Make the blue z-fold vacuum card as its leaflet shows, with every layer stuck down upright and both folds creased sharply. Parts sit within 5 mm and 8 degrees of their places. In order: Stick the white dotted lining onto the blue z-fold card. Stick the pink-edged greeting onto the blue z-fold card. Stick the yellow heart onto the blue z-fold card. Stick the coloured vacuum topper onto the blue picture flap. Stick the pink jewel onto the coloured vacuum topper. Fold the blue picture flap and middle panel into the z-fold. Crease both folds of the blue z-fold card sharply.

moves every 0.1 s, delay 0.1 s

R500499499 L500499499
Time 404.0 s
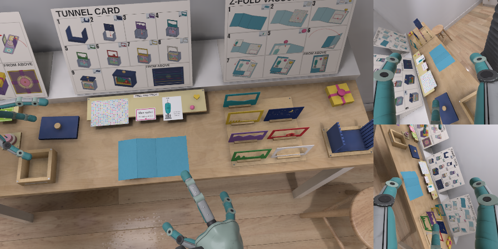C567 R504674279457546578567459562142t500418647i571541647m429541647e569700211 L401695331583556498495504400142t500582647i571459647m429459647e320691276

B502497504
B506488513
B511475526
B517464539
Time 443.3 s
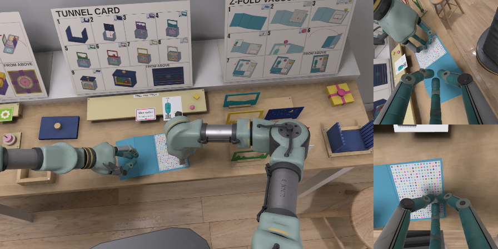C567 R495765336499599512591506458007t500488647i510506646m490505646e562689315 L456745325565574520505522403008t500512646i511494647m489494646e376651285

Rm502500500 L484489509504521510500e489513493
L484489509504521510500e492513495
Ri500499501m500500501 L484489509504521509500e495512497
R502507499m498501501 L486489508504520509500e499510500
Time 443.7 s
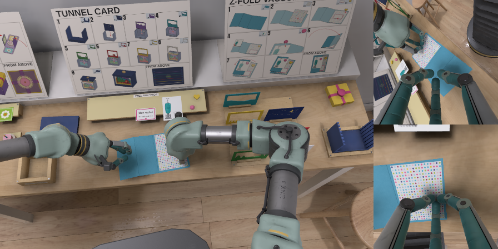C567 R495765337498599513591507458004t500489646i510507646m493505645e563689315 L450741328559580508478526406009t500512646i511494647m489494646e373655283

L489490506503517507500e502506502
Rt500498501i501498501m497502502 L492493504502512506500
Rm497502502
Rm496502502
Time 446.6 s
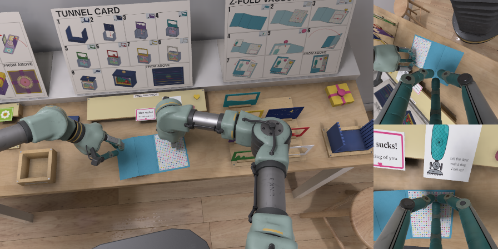C567 R487765351497599512595507468005t500489646i510506646m492505645e552689318 L446739330553585500458526413009t500512646i511494647m489494646e373655284

R501484498i501499501
R499480498m496501502
R491484496m500500499
R482490494i499500500m501500499
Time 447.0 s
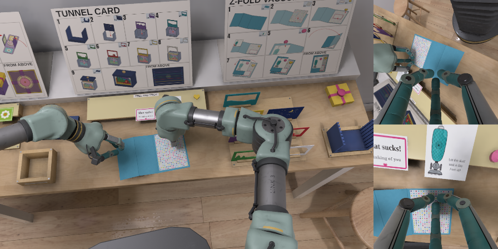C567 R487761351498599512595506468009t500488646i511505647m488506648e552686319 L446739330553585500458526413009t500512646i511494647m489494646e373655284

R474498493m502500499
R472504494
R478510495
R487513496
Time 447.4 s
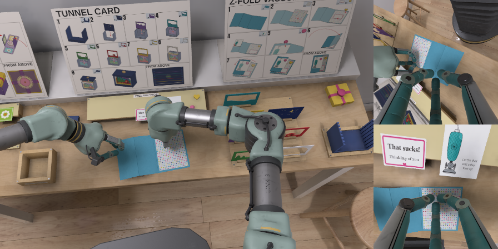C567 R480760349498599512595506468007t500488646i510505647m490506647e547686320 L446739330553585500458526413009t500512646i511494647m489494646e373655284

R495515497
R500514498
R501511499
R501508499
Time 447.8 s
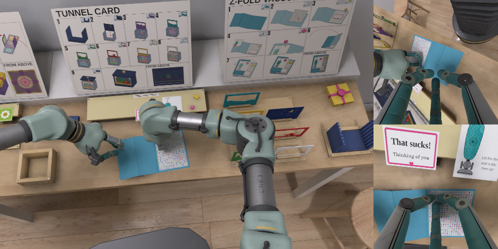C567 R476765348498599512595506468006t500488646i510505647m492505645e543690319 L446739330553585500458526413009t500512646i511494647m489494646e373655284

Ri500501500
R501508499m498501502
R501508499m497501502
R501507499t500500501
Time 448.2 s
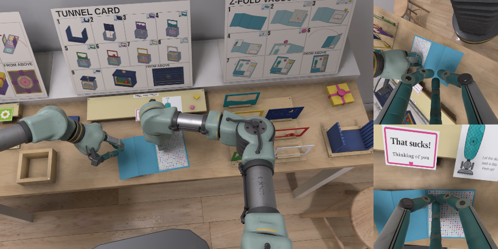C567 R476765348498599512595506468005t500489646i510506646m492505645e543690319 L446739330553585500458526413009t500512646i511494647m489494646e373655284

R501499499m496502503
R501490498m495502503
R501484498i501500501
R501481496
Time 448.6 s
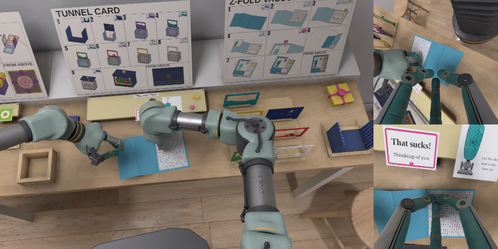C567 R476764348498599512595506468007t500489647i510506646m490506647e543689319 L446739330553585500458526413009t500512646i511494647m489494646e373655284

R503484489i500499500m500499500
R505490480i499500500m502499499
R506497473
R506504471
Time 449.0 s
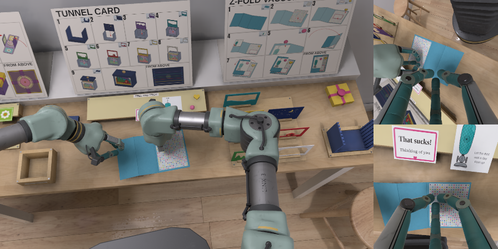C567 R477760343497599512595506468007t500489647i510506647m489506647e546686320 L446739330553585500458526413009t500512646i511494647m489494646e373655284

R505510478
R503514486
R501515494
R501514497
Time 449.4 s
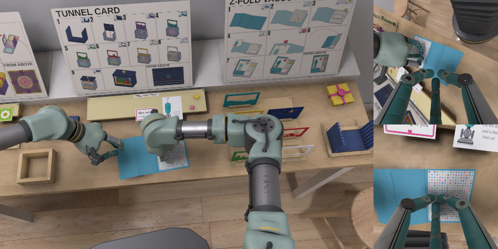C567 R479764338498599512595506468007t500489647i510506647m490506647e547689319 L446739330553585500458526413009t500512646i511494647m489494646e373655284

R501511498
R501509498
Rt500500499m498501501
hold
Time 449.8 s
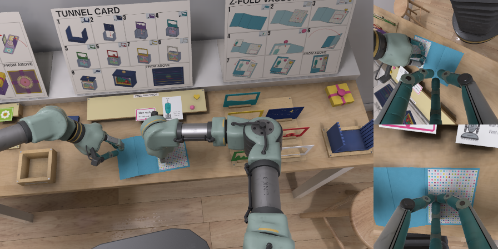C567 R478765338497599513595507468006t500489647i510506647m492505646e547690319 L446738330553585500458526413009t500512646i511494647m489494646e373655284

Ri500499500m497501502
hold
Rm496502503
Rt500502499i497498499m501500500
Rt500506497i492495496m506497497
Rt500509495i488493493m510494494
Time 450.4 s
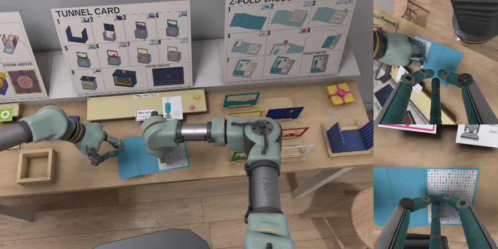C567 R479765338498599513595506468004t500489646i509505646m492504645e547690319 L446739330553585500458526413009t500512646i511494647m489494646e373655284

Rt500509496i488493493m510494494
Rt500508496i489494493m510494493
R502501497t500510495i487492491m513493492
R503492497m512493492
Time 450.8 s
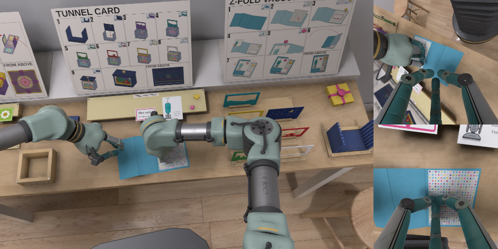C567 R478766338497599513595507468000t500492644i506503644m495503643e547690319 L446739330553585500458526413009t500512646i511494647m489494646e373655284

R502485498i487493492
R501480499t500508496i488494493m511494493
R501481493t500496503i504503503m495503503
R503487484
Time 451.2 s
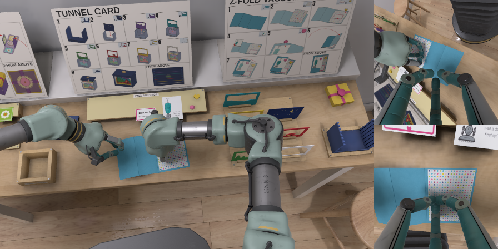C567 R479762338498599512595506468000t500493644i506503644m495503643e548688319 L446739330553585500458526413009t500512646i511494647m489494646e373655284

R505494476m496503503
R506501472
R505507474
R503512482
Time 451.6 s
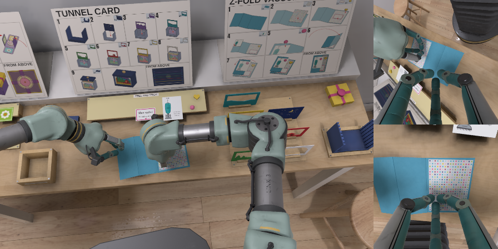C567 R480760330498599512595506468006t500489647i510506646m490506647e550687319 L446739330553585500458526413009t500512646i511494647m489494646e373655284

R502513490
R501509496
hold
hold
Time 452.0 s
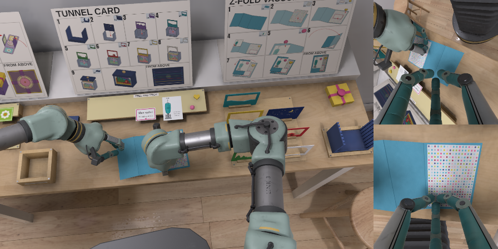C567 R481764327498599512595506468007t500489647i510506646m490506647e550689318 L446739330553585500458526413009t500512646i511494647m489494646e373655284

hold
R500502499
R500505499
R501508499
R501509499
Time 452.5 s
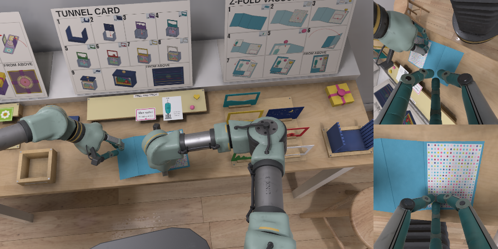C567 R480765327498599512595506468006t500489647i510506646m492505646e550690318 L446739330553585500458526413009t500512646i511494647m489494646e373655284

R501509500
Rt500499500m497500502
hold
R502509499m496501502
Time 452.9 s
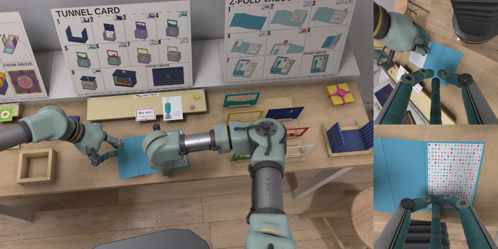C567 R480765327497599512595506468005t500489646i509506646m493505645e550690318 L446739330553585500458526413009t500512646i511494647m489494646e373655284

Rm495501503
Rt500498501i501499501
Rm494502503
hold
Ri501499502m493502504
hold
R502503499t500490501i508503502m485507504
R501494499t500488501i510504502m484508504
R501483499t500488501i512505502m482509504
R501471498t500496500i508504501m484509504
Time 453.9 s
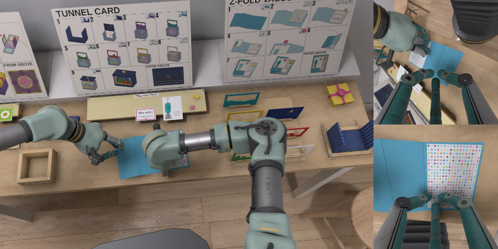C567 R481764327498599512595506468020t500480647i515508647m485508647e550690318 L446739330553585500458526413009t500512646i511494647m489494646e373655284

R499466502504500501500t500502499i500501499m496503500
R496467508509501501500t500504500m506498499
R493475516515502502500i497499499m509496498
R491483522519502502500t500502500
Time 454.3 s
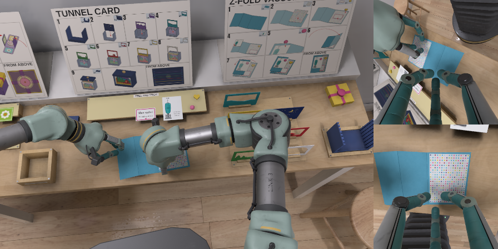C567 R480753330497598520594510468026t500480647i517510647m480511648e550682321 L446738330553585500458526413009t500512646i511494647m489494646e373655284

R490490525521502503500
R490493526522502503500
R490495526523503504500
R490495525523503504500
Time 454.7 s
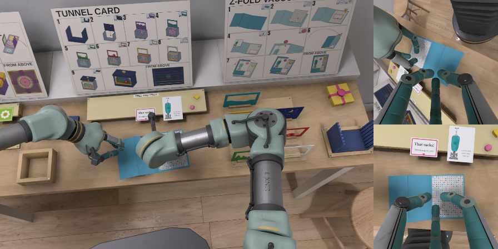C567 R476751340494590544593521469022t500481647i517509647m483509647e548683321 L446739330553585500458526413009t500512646i511494647m489494646e373655284

R490495524523502504500
R490497524523502503500
R492502521523502503500
R493508516523503503500
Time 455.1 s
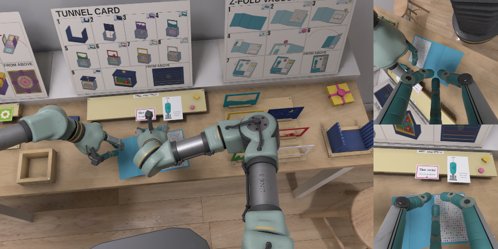C567 R472750349493575566591532474022t500481647i517509647m483509647e544689320 L446739330553585500458526413009t500512646i511494647m489494646e373655284

R496513510521502503500
R498516504518502503500
R499514500513501503500
hold
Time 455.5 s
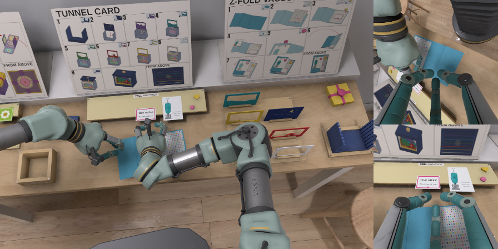C567 R471754352493560580589540479022t500481647i517509647m483509647e542696317 L446739330553585500458526413009t500512646i511494647m489494646e373655284

hold
R501500499501500500500
hold
hold
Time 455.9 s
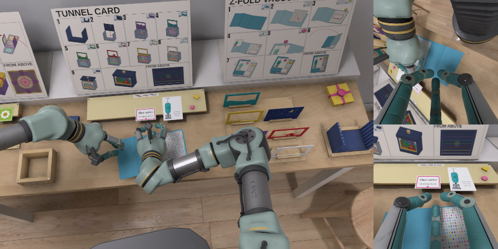C567 R471755352492556582589541480022t500481647i517509647m483509647e541699316 L446739330553585500458526413009t500512646i511494647m489494646e373655284

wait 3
R501498498
hold
hold
R501499499
hold
hold
R500503507
R499506515
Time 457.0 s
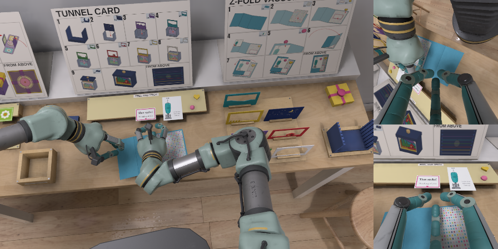C567 R471755352492556582589541480022t500481647i517509647m483509647e541699316 L446739330553585500458526413009t500512646i511494647m489494646e373655284

R498507521
R498506523
R498504521
R499501519
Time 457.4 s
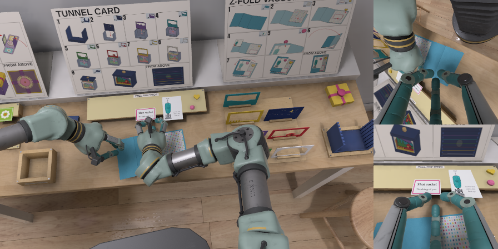C567 R471758360492556582589541480022t500481647i517509647m483509647e539697317 L446739330553585500458526413009t500512646i511494647m489494646e373655284

R499500516
R500499514
R500499509
hold
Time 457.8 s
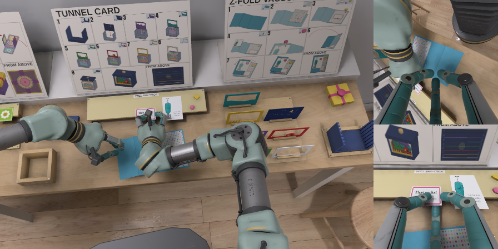C567 R470759365492556582589541480022t500481647i517509647m484509647e538696317 L446739330553585500458526413009t500512646i511494647m489494646e373655284

hold
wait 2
Rt500505500i495498500m505497500
hold
Rt500505500i495498500m505497500
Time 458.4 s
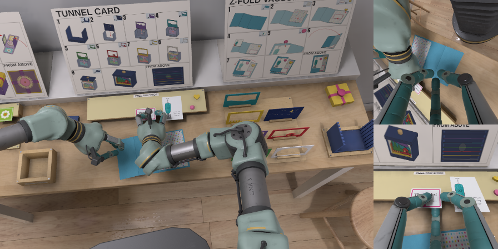C567 R470759366492556582589541480020t500482647i516509647m484509647e538695318 L446739330553585500458526413009t500512646i511494647m489494646e373655284

Rt500505500i495497500m506497499
Rt500505500i495497500m506497499
Rt500505500i495497500
Rt500505500i494497499m505497500
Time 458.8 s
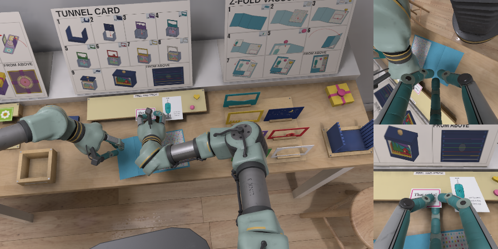C567 R470759366492556583589541480006t500489647i511506648m491505647e538695318 L446739330553585500458526413009t500512646i511494647m489494646e373655284

Rt500506500i498499499m501500500
Rt500503498i495497497m503498498
Rt500506496i491495494m507496495
Rt500507495i489494494m510494494
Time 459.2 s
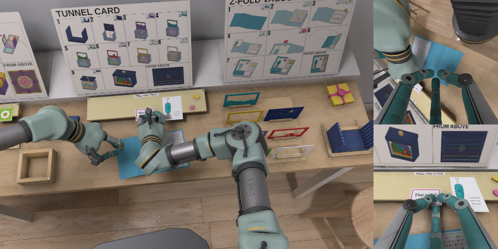C567 R470758366492556583589542480003t500491648i509504647m492505647e538695318 L446739330553585500458526413009t500512646i511494647m489494646e373655284

hold
hold
R501499498
hold
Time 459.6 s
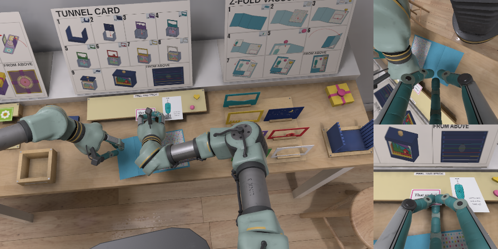C567 R470758366492556583589542480000t500491647i507502646m492505647e538695318 L446739330553585500458526413009t500512646i511494647m489494646e373655284

R500498498
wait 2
R500497498t500506497i493498496m508495495
Rt500505498i494499498m506496497
Ri494498497m507496496
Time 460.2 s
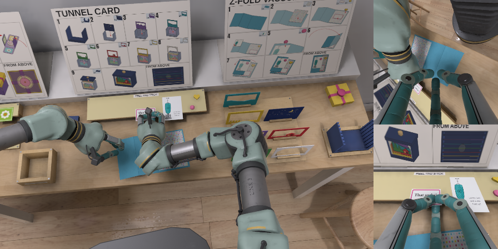C567 R470758366492556582589541480000t500492646i507502646m492505647e538695318 L446739330553585500458526413009t500512646i511494647m489494646e373655284

R501496499t500505497
Rt500504498i494498497m506496496
Rt500505498m507495496
Rt500505497i493497496m508495495
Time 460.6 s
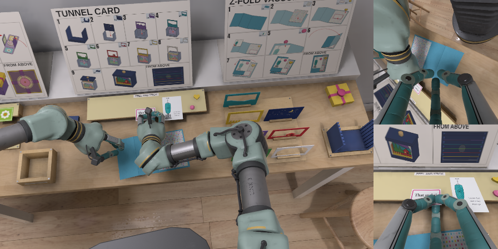C567 R470758366492556582589541480000t500492646i507502646m492505647e539695318 L446739330553585500458526413009t500512646i511494647m489494646e373655284

Rt500506497i492497496m509494495
hold
hold
R499489498m510495494
